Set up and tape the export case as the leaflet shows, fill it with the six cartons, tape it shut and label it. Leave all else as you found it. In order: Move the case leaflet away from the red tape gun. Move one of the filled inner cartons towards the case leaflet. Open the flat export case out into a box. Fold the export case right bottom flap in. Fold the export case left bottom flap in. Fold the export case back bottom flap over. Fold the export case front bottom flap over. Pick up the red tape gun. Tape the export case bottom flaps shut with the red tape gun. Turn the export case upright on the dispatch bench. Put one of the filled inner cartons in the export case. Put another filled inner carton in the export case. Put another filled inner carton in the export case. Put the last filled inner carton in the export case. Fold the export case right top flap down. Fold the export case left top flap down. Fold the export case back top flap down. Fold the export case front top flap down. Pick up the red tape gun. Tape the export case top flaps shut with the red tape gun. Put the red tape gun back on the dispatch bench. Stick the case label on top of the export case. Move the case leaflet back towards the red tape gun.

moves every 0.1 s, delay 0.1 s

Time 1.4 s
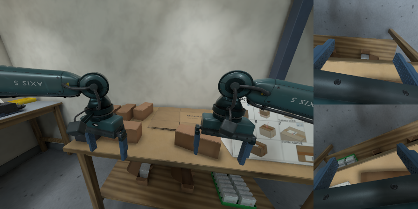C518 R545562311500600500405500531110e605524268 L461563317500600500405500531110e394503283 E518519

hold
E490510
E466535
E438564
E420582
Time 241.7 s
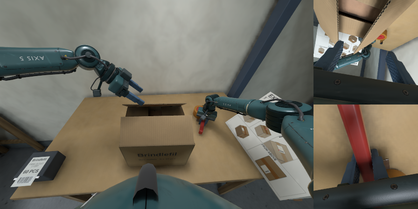C541 R579647365500600500410500544022e597557301 L485565338566574510485500599080e392515283 E496541

R499469500501502501500
R498452503506513507500
R497442503511525513500e538469477
R497437504513531517500
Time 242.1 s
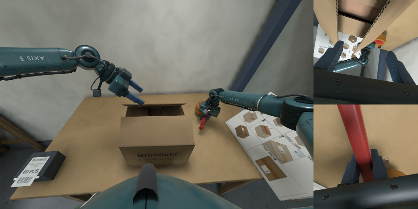C541 R578633366494600504417492555022e603551298 L485565338567574510485501599080e392515283 E496541

R496437504513531518500
R496437505513531518500
R497437505513532518500
R499441505511530518500
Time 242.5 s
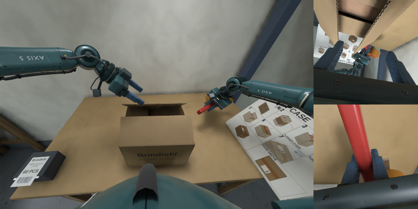C541 R577607368477593529455463581022e618541285 L485565338567574510485501599080e392515283 E496541

R500444506510529519500
R502449507510528521500
R503454506510527522500
R505459506508525523500
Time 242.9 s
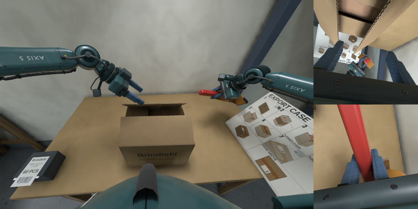C541 R577585370469579553506446584022e625537273 L485565338567574510485501599080e392515283 E496541

R505464507507523524500
R507470509507522527500
R508476509507520528500
R510481508507518529500
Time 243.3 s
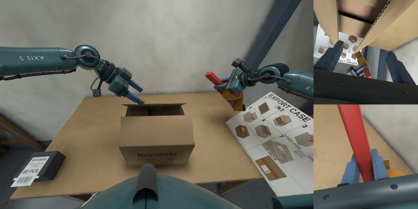C541 R580570373463559572553450568022e629538265 L485565338567574510485501599080e392515283 E496541

R511485508506516530500
R513489510506515532500
R513492510506514532500
R511495507505510524500
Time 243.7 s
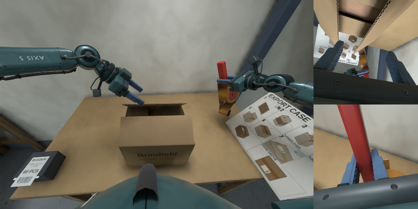C541 R584565377459534585584478549022e631540259 L485565338566574510485500599080e392515283 E496541

R508496505504507516500
R507497504503505511500
R506498503502504511500
R505497504502504511500
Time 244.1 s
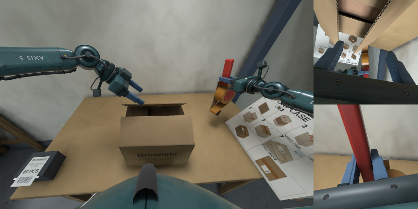C541 R587564379462519590592499539022e631542258 L485565338566574510485500599080e392515283 E496541

R505497504503504511500e498517498
R505497504503504512500e498523498
R507498504503505513500e498525497
R508495504503505513500e497524498
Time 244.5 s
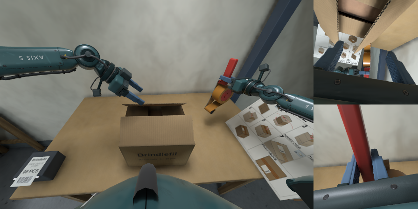C541 R589564381465510593593514534022e631548258 L485565338567574510485500599080e392515283 E496541

R507496503503505513500
R506495503503505512500
R504496502502504508500
hold
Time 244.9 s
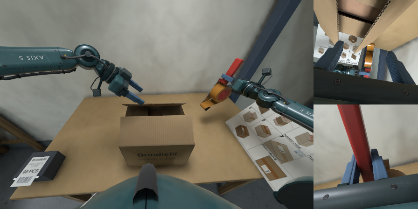C541 R592563382471501596591530528022e629557257 L485565338566574510485501599080e392515283 E496541

hold
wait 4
R499498499
hold
hold
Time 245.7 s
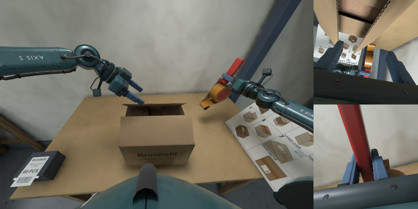C541 R593562383472500596591531527022e629558257 L485565338566574510485500599080e392515283 E496541

hold
B499502499
B498506496
B496511493
B494516489
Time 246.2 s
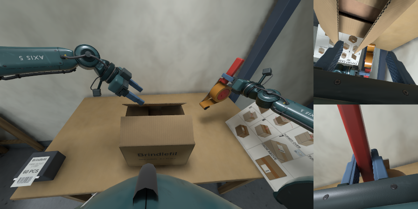C541 R592562382472500596591531527022e629558257 L485565338566574510485501599080e391515283 E496541

B491522486
B490527483
B489530481
B488533478
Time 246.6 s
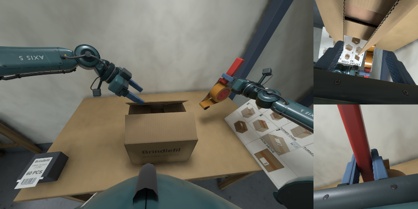C541 R592562382472500596591531527022e629558257 L485565338566574510485500599080e391515283 E496541

R500499500 B486536477
B486537476
B486538475
B486537475
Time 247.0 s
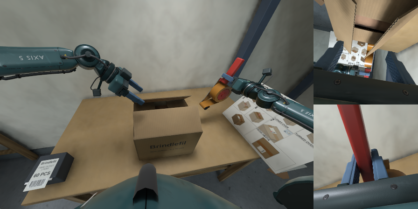C541 R593562383472500596591531527022e628558255 L485565338566574510485500599080e390515284 E496541

B486536476
B487534478
B489532480
B490528482
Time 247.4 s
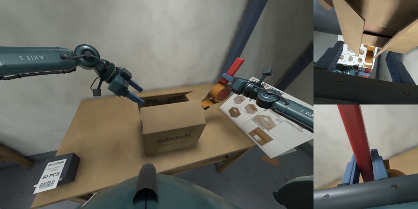C541 R593562382472500596591531527022e629558257 L485565338566574510485500599080e392515283 E496541

B491524484
B492519487
B495513491
B497508495
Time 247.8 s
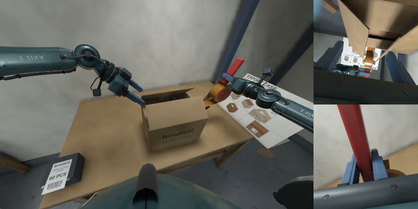C541 R593562382472500596591531527022e629558257 L485565338567574510485500599080e392515283 E496541

hold
hold
hold
hold
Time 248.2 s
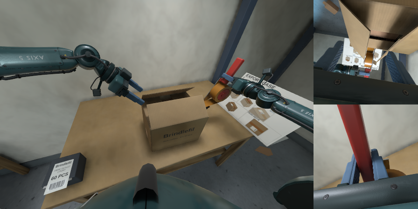C541 R593562382472500596591531527022e629558257 L485565338567574510485500599080e392515283 E496541

hold
R498499500 L512499511500496500530
R497500501 L525497523500493500500
R498501502 L532497529500491501500
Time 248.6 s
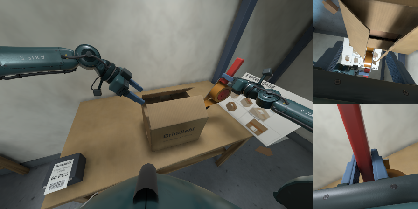C541 R592562383472500596591530527022e629558258 L487565339566574511482501598085e393514285 E496541

R498501502 L529497527501491500500
L517498516501494500500
L505499506
R499498499 L500499501
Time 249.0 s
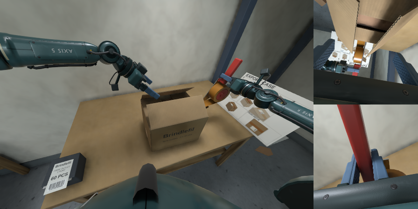C541 R591563383472500596591531527022e629558258 L498564349564574519472500596110e405510291 E496541

hold
L500503499
L499518500500501500500
L498534501500502500500
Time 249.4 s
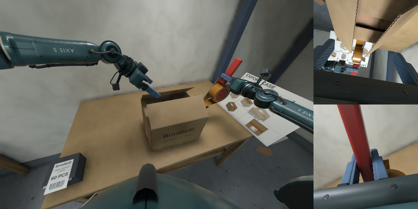C541 R591563383472500596591531527022e629558258 L498565350564574519471500596110e405512292 E496541

L498541501500502500500
R499499499 L499539500500502500484
R494498494500501501500 L500537499
R488499490500503501500 L500535499
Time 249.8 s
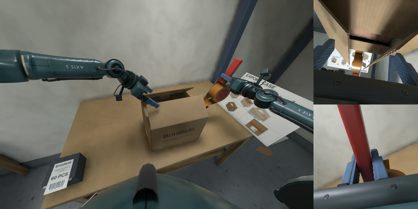C541 R591563383472500596591531527022e629558258 L498579350565574517474500597109e405518295 E496541

R484499490 L499536499
R485500494 L499532499
R485500496 L499522498
R484500496
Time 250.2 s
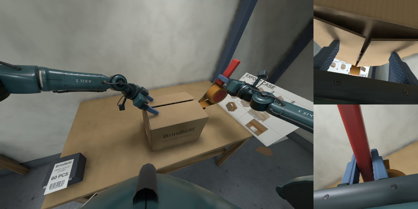C541 R586563380474500597592531524022e630554258 L498592350565574518474500597094e406525297 E496541

R483499496
R485499497
R491499498
hold
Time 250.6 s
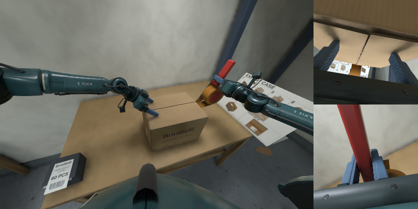C541 R579563378474500597592530524022e630554259 L498593350565574518474499597094e406526297 E496541

hold
hold
R495500499 L500506499
R492498499
R491491498500500501500
